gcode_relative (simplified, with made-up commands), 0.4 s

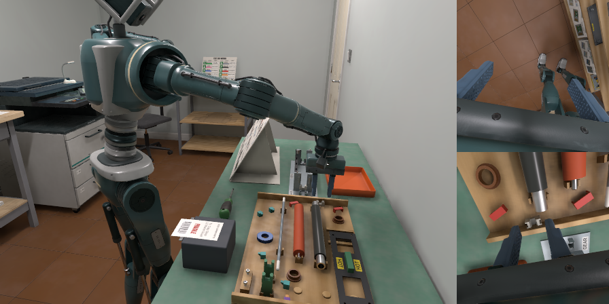R 410 -549 60, 0 1 -100, -64 77 1, 36. L 367 327 268, 0 0 -100, 0 -100 0, 110. Base. Camera -370 -1065 532, 58 74 -35, 78 -62 -1

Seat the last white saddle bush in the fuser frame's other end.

T1 G91 G1 X0.0 Y0.1 Z-1.6
